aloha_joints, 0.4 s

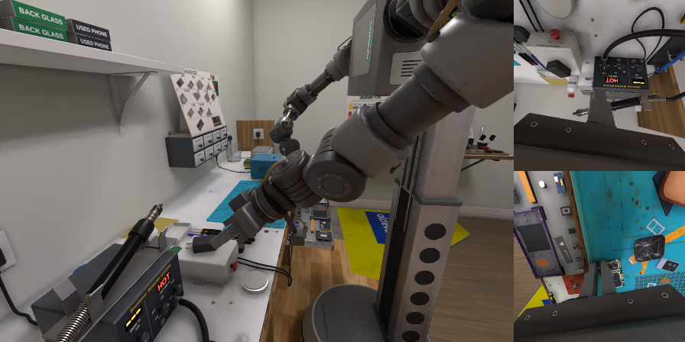R joints 51 30 -102 96 -60 -36 -121, 354 -205 97, 0 0 -100, 100 2 0, 8. L joints 34 76 -87 110 13 -30 69, 474 462 259, 75 -6 -66, 19 97 13, 0. Torso joints 914. Base. Camera 329 843 528, 16 -94 -30, -99 -16 -3
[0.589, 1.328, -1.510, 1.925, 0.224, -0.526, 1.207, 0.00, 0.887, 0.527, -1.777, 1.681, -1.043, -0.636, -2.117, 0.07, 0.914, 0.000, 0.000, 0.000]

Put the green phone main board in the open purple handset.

[0.589, 1.329, -1.510, 1.926, 0.226, -0.525, 1.207, 0.00, 0.846, 0.530, -1.730, 1.824, -1.170, -0.728, -1.660, 0.05, 0.914, 0.000, 0.000, 0.000]
